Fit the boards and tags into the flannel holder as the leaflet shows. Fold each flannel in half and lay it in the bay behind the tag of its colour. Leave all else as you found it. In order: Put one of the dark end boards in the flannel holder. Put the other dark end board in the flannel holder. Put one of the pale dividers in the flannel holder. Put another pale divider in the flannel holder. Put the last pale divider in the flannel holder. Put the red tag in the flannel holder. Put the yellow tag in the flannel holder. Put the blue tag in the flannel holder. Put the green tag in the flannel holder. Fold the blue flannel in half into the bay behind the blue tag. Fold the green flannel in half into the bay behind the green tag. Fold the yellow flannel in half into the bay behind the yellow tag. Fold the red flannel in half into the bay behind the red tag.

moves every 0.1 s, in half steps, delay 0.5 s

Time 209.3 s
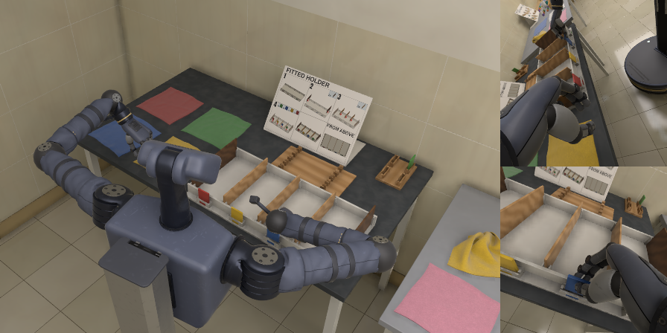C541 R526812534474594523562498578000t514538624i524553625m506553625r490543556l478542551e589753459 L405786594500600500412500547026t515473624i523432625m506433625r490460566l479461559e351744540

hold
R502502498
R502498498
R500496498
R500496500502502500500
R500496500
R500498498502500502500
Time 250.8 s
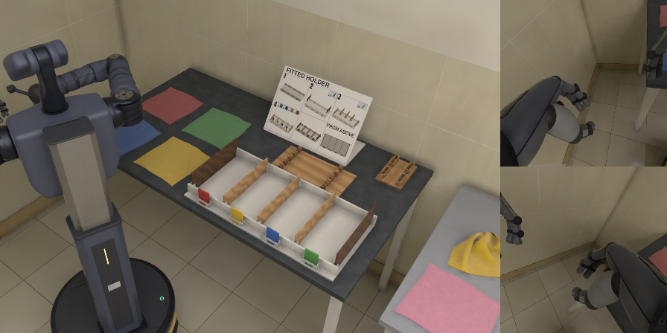C541 R296792661469595501503500600024t515527624i524566625m506566625r490540566l479539560e381744679 L258792663531595499497500400026t515473624i523432625m506433625r490460566l479461559e221750565

B500500423
B500500424
B500500426
B500500430
B500500436
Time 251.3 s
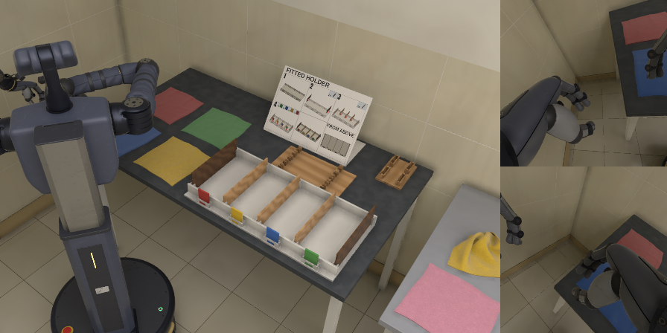C541 R327792675470595509530500595024t515527624i524566625m506566625r490540566l479539560e414744669 L291792687530595491470500405026t515473624i523432625m506433625r490460566l479461559e229750603

B500500443
B500500450
B500500459
R498500500 L498500500 B500500469
L496500500 B500500479
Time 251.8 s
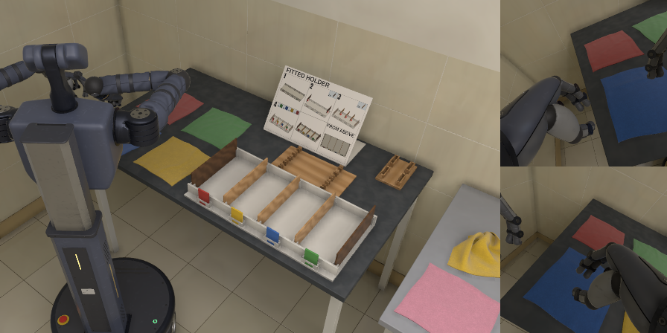C541 R358792679474595516553500584024t515527624i524566625m506566625r490540566l479539560e437744653 L326792700526595483446500416026t515473624i523432625m506433625r490460566l479461559e243750632

R496500500 B500500490
L496498500
hold
hold
hold
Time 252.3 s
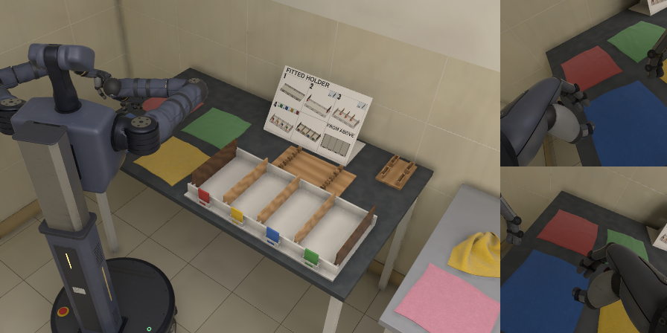C541 R381792677477595521568500573024t515527624i524566625m506566625r490540566l479539560e454744636 L353792703522595479431500427026t515473624i523432625m506433625r490460566l479461559e259750652

R500502500t500499500i500501500m500501500 L500502500t500502500i500499500m500498500
R500514498t500491500i500510500m500510500 L498514498t500510500i500490500m500490500
R499530496502500498500t500489500i500512500m500512500 L499530496502498498500t500510500m500490500
R497550496502498498500t500491500 L497550494
R497566496502498496500 L495568491502498496500m500497500
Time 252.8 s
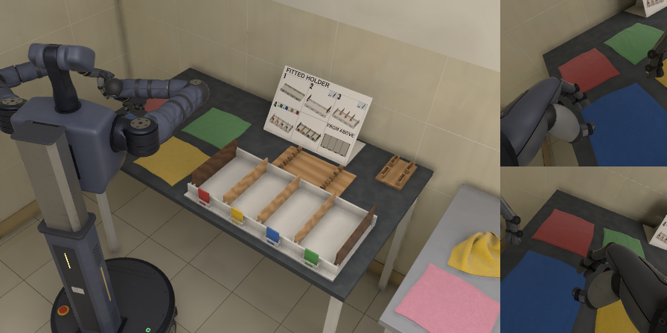C541 R382792677477595521569500572024t515527624i524566625m506566625r490540566l479539560e454744636 L354792703522595479431500428026t515473624i523432625m506433625r490460566l479461559e259750653

R497578494504498497500e485518504 L495578489504498497500
R495580493504498497500e481516506 L493580489504498497500
R495570493504498497500e483522504 L493572489502498496500
R497558494e486528500 L495560491502498498500
R500542496e492526497 L499544496
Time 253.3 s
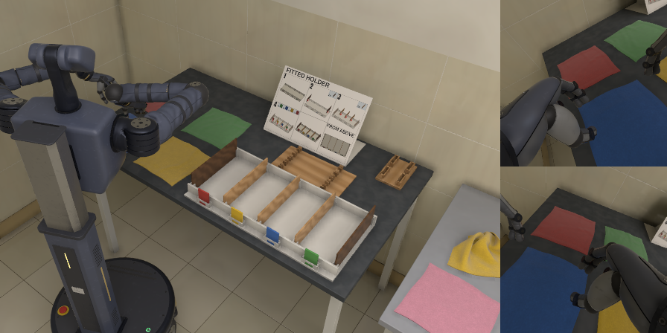C541 R381801676478595522568499573046t515517624i524578625m506577625r490540566l479539560e453750636 L353801702524595480432502427045t515483624i523423625m506423625r490460566l479461559e258755650

R500532498 L500530498502500498500
R500528500 L500526500
R500524500 L498526500
R500522500 L500522500
R500520500 L502520498
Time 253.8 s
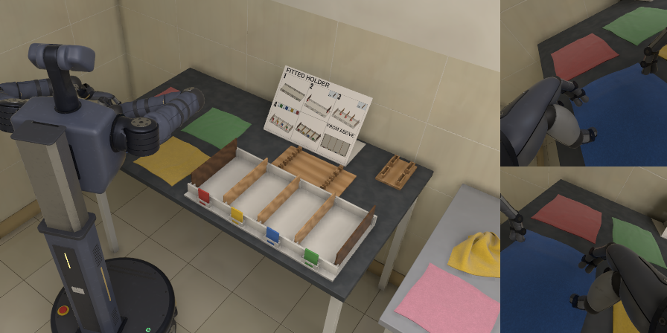C541 R380820675481595525567494574047t515516624i524578625m506578625r490540566l479539560e449756637 L352820700526595483433505426046t515484624i523423625m507422625r490460566l479461559e257762648

R500512498 L500512498
L500504500
R500500500
hold
hold
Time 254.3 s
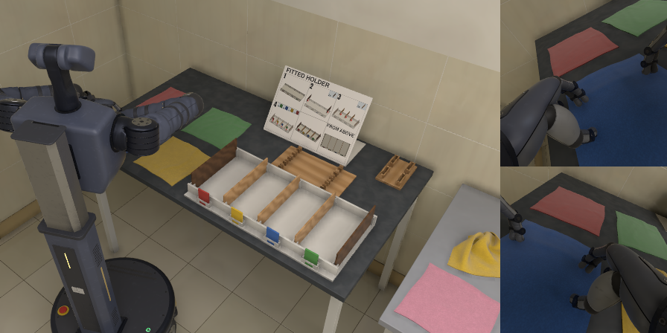C541 R380826675481595525567494574047t515516624i524578625m506578625r490540566l479539560e448759636 L352826700527595484433507426046t515484624i523423625m507422625r490460566l479461559e258764647

hold
L502498500
hold
hold
L502500500
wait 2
R500502500502500498500 L498502500
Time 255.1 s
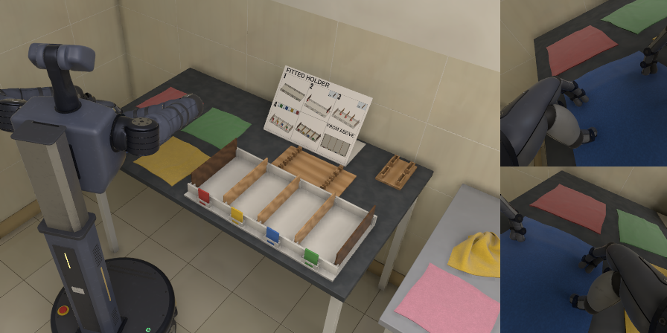C541 R380828675481595525567494574047t515516624i524578625m506578625r490540566l479539560e448760636 L352828700527595484433507426046t515484624i523423625m507422625r490460566l479461559e258765647

R500506500 L498506500
R500506500 L498508498
R500506500 L500506498
R500508498500500498500 L500506500498500502500
R500506498 L500506500
hold
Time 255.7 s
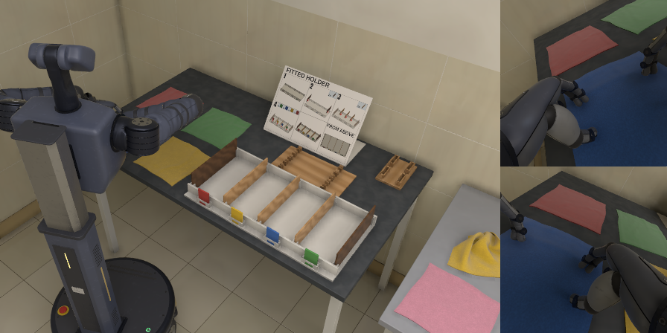C541 R380828675481595526567494574047t515516624i524578625m506578625r490540566l479539560e448760636 L353828700527595484433507426046t515484624i523423625m507422625r490460566l479461559e258765647

R500506500
Rt499499500 Lt501501500
Rt499498500 Lt501501501
Rt499501500i500497500m500497500 Lt501499500i500502500m500503500
Rt500508500i499496500r500500499l500500499 Lt501492500i500503500r500500499
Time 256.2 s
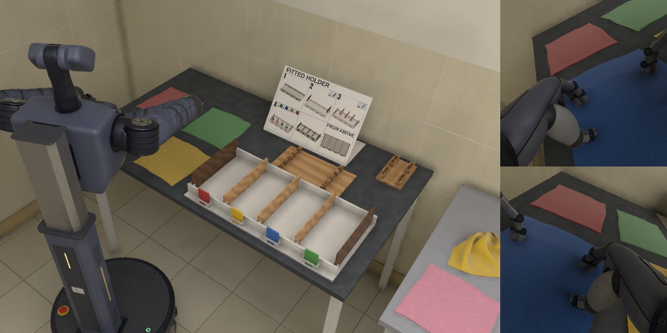C541 R380830675482595526567492574046t515517624i524578625m506578625r490540566l479539560e447760636 L352830700526595483433506426046t515484624i523423625m507422625r490460566l479461559e259766647

Rt501516497i499493499m500493498r500500497l501500498 Lt501484497i500507499m500507498r500500497l500500498
Rt501523495i499490498m500491497l501500497 L500504500t502477495i499510498m499510497
Rt501519496i499491499m500491498r500500497 Lt501481496i499510499m499510498r500500497l501500497
R500500500502500500500t500509498r500500497l501500497 L500502500t500492498r500500497
Rt500501501m500495500r500500497 L498500498502500498500t500500501i500503500m500504500l501499497
Rt499497502i501499500m500498501r500500497l500500498 Lt498517504i501494501m501496502r500500502l500500502
R500500498500500498500t499496502r500500497l500500498 Lt499514504i501496502m501497503l500501503
Rt499496502i501500501m500499501l500501498 Li501497501
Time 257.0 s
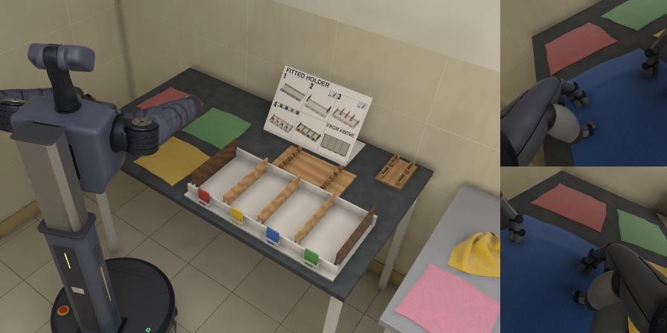C541 R380830675482595526567493574019t516535621i523568624m506570623r490540563l479539557e447761636 L352830700526595483433505426019t516465621i523432624m506430623r490460563l479461558e259766647

R500502500502500498500t500499501i500499501m500498500r500501499 Lt499502501i501502500m500501501r500499503l500500502
Rt500501500i500498500m500497500r500501499l500501499 L500504498502500498500t500494499i500503499m500502499r500499501
Rt500504499i500497499m500496499r499502499l500501499 Lt501486497i499507499m499506498r500499498l500499498
Rt501511496i499494498m500493498 Lt502479494i499509498m499509497r500500497l501500497
R500502500502500498500t501514495i499493498m500491497l500501499 L502502500502500498500i499508498r500500497l501499497
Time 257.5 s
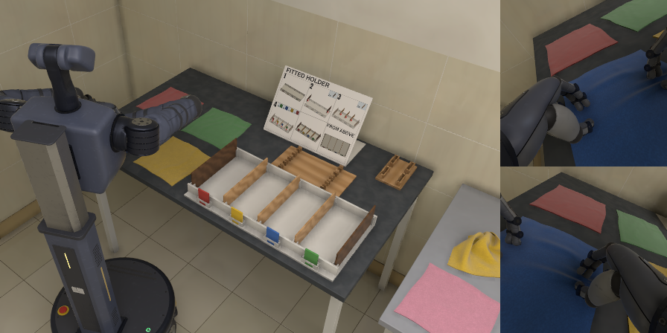C541 R380830674483595527567491574014t516536622i523564624m506566624r490540559l479539554e447761637 L352830700527595484433507426024t516471623i523431625m507432625r490460564l479461558e258766647

Ri499494499r500501499 Lt500490496i499506498m500508497r500500497l501499498
R498500498502500498500t501507497m499494498 L498500500502500498500t499499500i500502500m500505499r500500497l500500498
R498500498502500496500t501507498i500495499r500501499 L498500500502500496500t498513506i501497502m501498503r500500505l500501504
R498500500502500496500t501507497m499494498 L500500500502500496500t498511506i501499502m500499503
R500502500502500498500t501508497i499495498m500493498 L500500500502500496500t499508504i501501502m500500503
